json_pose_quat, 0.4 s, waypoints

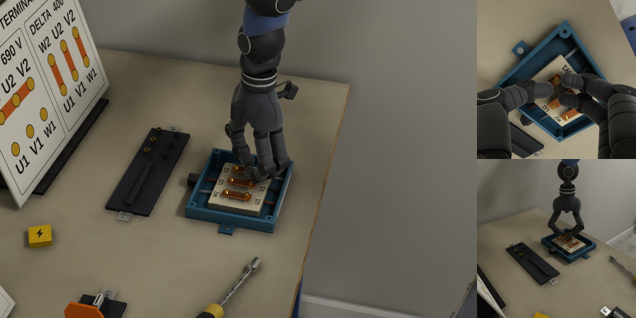R 671 -214 837, 1 4 -100, -96 29 1, 8, tips 0 -16 158, 15 15 161, -15 14 160. Base. Camera -25 680 1718, 50 -62 -60, -77 -64 2
{"arm": {"position": [0.671, -0.214, 0.837], "rotation": [0.013, -0.594, 0.804, 0.013], "gripper": 0.008, "thumb": [0.000, -0.016, 0.158], "index": [0.015, 0.015, 0.161], "middle": [-0.015, 0.014, 0.160]}, "base": [0.000, 0.000, 0.000]}

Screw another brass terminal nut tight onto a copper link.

{"arm": {"position": [0.665, -0.216, 0.837], "rotation": [0.009, -0.860, 0.509, 0.019], "gripper": 0.007, "middle": [-0.015, 0.013, 0.160]}, "base": [0.000, 0.000, -0.001]}
